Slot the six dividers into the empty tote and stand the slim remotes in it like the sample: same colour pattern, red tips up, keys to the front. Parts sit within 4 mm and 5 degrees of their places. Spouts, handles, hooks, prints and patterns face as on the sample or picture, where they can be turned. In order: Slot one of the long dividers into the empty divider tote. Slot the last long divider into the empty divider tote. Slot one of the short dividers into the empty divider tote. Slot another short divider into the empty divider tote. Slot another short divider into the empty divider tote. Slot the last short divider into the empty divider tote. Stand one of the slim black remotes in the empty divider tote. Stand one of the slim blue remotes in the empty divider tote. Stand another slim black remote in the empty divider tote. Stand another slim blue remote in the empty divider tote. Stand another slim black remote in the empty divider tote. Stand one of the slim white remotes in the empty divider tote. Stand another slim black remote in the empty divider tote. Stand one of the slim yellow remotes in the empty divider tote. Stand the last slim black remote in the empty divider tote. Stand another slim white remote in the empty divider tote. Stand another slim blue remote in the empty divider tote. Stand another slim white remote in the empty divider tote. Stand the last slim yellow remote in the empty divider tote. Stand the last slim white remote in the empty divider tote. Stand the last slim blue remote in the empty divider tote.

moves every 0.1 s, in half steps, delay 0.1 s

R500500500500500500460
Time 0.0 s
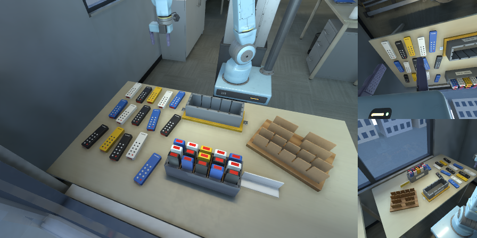C549 R483588450500600500594500467072e558512465

R503500497500500500460
R507502493500498500460
R522508476500494500461
R540514455500488500500
R560520433500482500500
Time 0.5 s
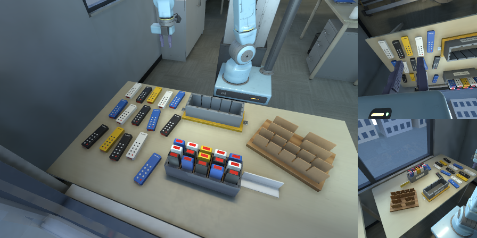C549 R486590446500600500595500470022e559511464

R575524416500478500500
R582528406500476500500
R585528406500476500500
R586530405500476500500
R586530405499476499500
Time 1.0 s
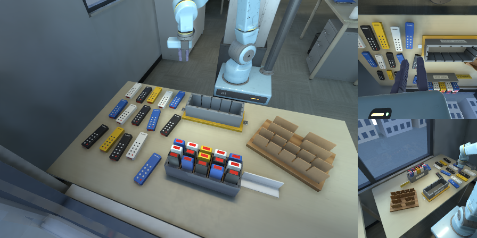C549 R507597423500600501600500491018e568510462

R586528405499476499500
R585528406500476500500
R585530404500476500500
R583530405499476499500
R586528405499476499500
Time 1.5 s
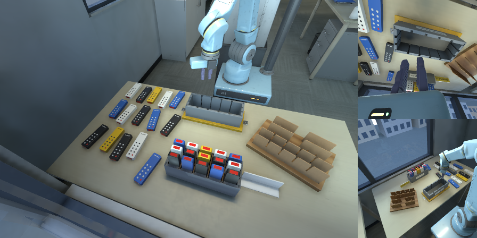C549 R530605397500600501599500514018e568511455

R585528406500476500500
R585530406500476500500
R586532405499476499500
R586530405499476499500e478528426
R585530406500476500500
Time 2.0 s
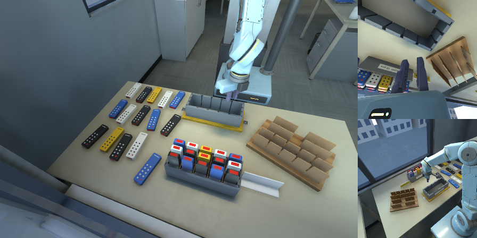C549 R553613372500600500593500536018e563515440

R585530406500476500500
R586530405500474500500
R583530405497474500500
R583530405497476500500
R582528409500478500500
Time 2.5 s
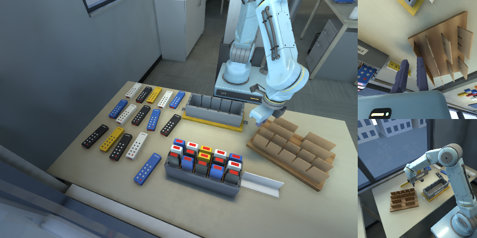C549 R576621346500600500582500557018e563526416

R577528413500478500500
R567526426499480499500
R553522443499484499500
R532516464500490500500
R514512480
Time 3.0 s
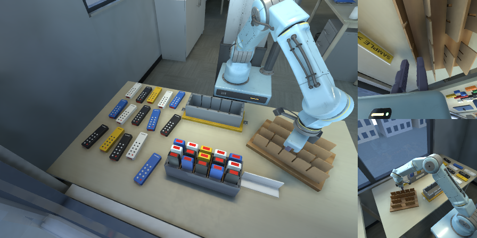C549 R595627326500600501571499571018e570541396

R506508492
hold
hold
hold
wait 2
R500502500499498501500
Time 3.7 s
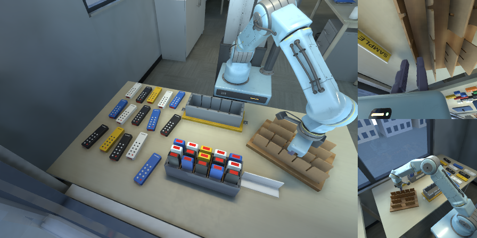C549 R596629324500600501570500571018e572543393

R499508501
R500520503
R499532501
R497536497
R493534493
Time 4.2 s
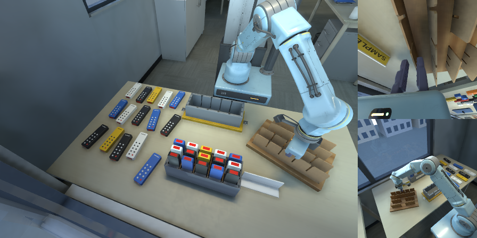C549 R596634325499600500570500572018e572545392

R493524493
R496512496500500500482
hold
R499498499
hold
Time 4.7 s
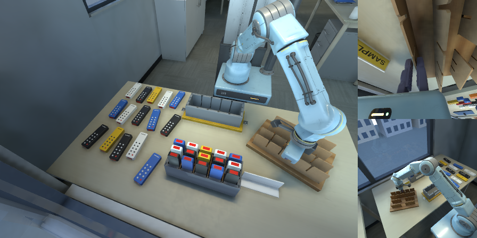C549 R594638323500600500569500572004e571548390

hold
hold
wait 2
R500494500
R500484500
R500458500
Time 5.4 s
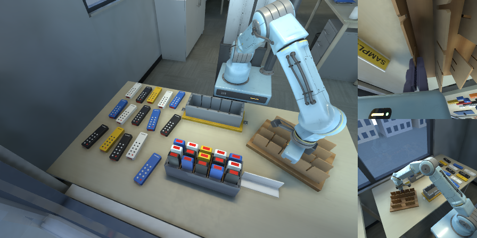C549 R594638323500600500570500572002e571547390

R499434501
R493416507
R486412517500496500500
R468428534500492500500
R450450555500490500500e464452560
